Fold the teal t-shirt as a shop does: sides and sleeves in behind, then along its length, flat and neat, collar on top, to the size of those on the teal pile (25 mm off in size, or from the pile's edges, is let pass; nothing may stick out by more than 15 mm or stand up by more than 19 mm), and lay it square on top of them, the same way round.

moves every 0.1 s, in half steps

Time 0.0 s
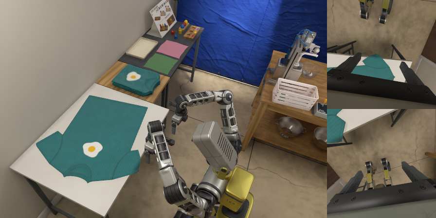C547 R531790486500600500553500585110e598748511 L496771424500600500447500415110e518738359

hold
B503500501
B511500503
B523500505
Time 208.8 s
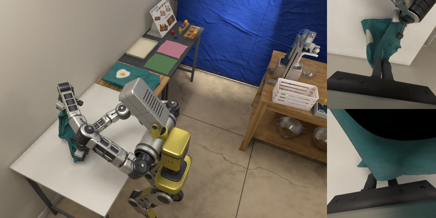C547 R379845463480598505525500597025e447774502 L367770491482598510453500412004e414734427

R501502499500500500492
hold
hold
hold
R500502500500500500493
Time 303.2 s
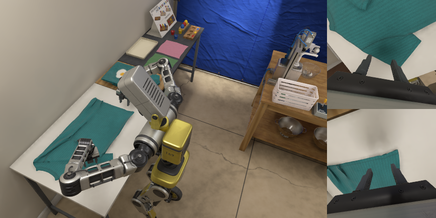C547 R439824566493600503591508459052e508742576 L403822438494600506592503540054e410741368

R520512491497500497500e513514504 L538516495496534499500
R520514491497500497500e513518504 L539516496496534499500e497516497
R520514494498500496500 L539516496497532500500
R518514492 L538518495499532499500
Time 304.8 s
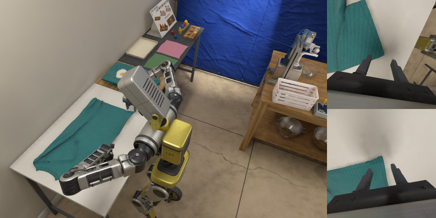C547 R451835560499600500591501458052e514748578 L430835434500600501591500458054e407750373

R500502500 L499502501
R499510501 L494510503
R494518503 L490518505
R493526504501500501500e492518500 L486526509
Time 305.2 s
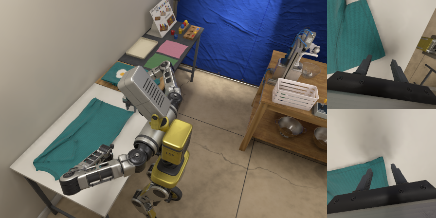C547 R450837561499600500591501458052e513749577 L429837435500600500591500458054e406751373

R490530505502500504500e492520500 L482530510
R490532507502500504500e489516500 L483532509
R492532506 L483532509
R493528504503500503500 L483528509
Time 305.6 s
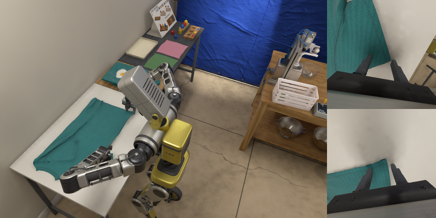C547 R448844562497600501591503458052e510753577 L425844437500600500591500458054e405754377

R494522503 L488522507e499518510
R496512502500500503500 L493512504e501516501
R499506501499500501494 L497506500500500500493e501508499
R496506502 L494506500
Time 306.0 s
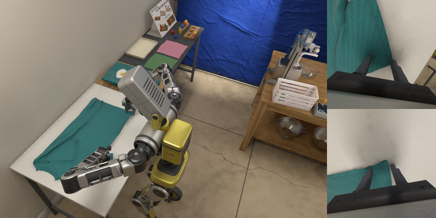C547 R448846562496600502591504458047e509753577 L423846438500600501591500458053e405756377

R492504506500500500493 L492506503499498501490
R489504506 L490506505499498501493
R493504504500500500490 L490506502500500500490
R494504503500500500490 L490506502
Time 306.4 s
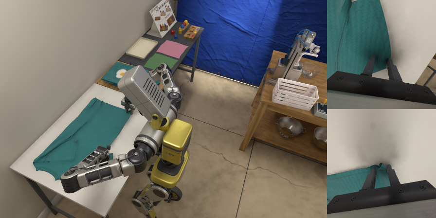C547 R446846563496600502591505458030e508754577 L422846439500600500591500458033e405756378

R494504503500500500494 L490506502500500500493
R492506503 L489506503
R492506503499500499493 L490506502499500501493
R493506504 L492506503
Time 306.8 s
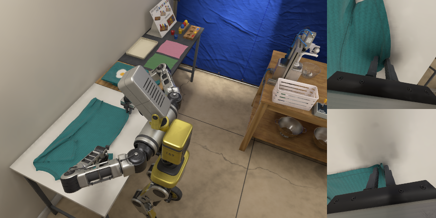C547 R445846564495600502591505458017e507754577 L420846439500600500591500458020e405756378

R494506503500500497493 L492506503500500500490
R493506504 L489506503500498500490
R493506504500500500495 L489506503500498500495
R493506504500500500495 L489506503500500500495
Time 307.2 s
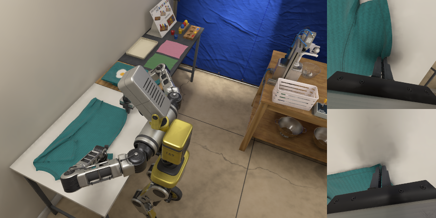C547 R443846564496600502591505458005e506754576 L419846440500600501591500459004e405756379

R493506504 L490506505
hold
R497506500 L496506502
R500506500499500499490
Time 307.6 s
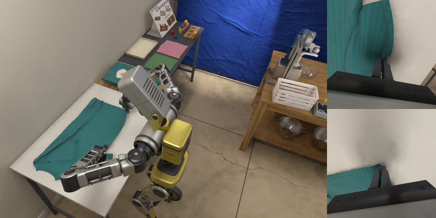C547 R442846565496600502591505458005e505754576 L418846441500600501591500458004e404756379

hold
hold
R499498501500500500500 L493496502
R499490501 L485486505499500501500
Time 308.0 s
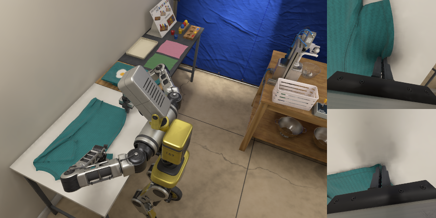C547 R442846565496600502591505458004e505754576 L417846441500600501591500458004e404756379

R496486502 L480478509
R494486503 L480474509
R493488504 L480474509501500501500
R494488503 L479474508
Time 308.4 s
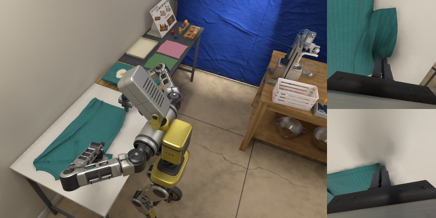C547 R441843566496600502591505458004e505753576 L413841443499600501591501459004e404753379

R494488503501500501500 L478470509500500503500
R493488504 L476468511500500503500
R493488504 L475466512
R493488504499500501500 L472464512501500501500e500474503
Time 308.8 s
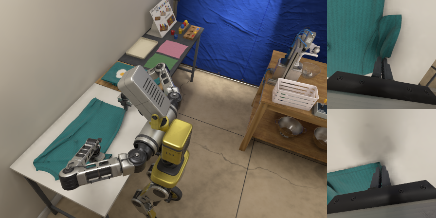C547 R440841567495600503591505458004e505752576 L408834445498600501591503458004e404750379

R493488504 L471464514502500504500e500476500
R492488506501500501500 L471464514e500480503
R490488505501500501500 L471464514500500503500
R490488505 L468462514
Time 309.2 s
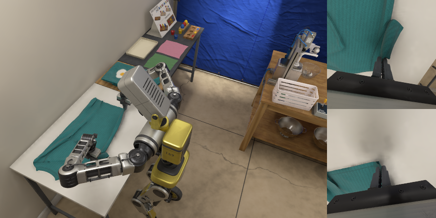C547 R438838567494600503591507459004e505751576 L401826448495600502591505459004e405745379

R492488506 L467466515501500501500
R492490506501500501500 L467468515503500503500
R490492505 L467470515502500504500
R490492505 L465474514
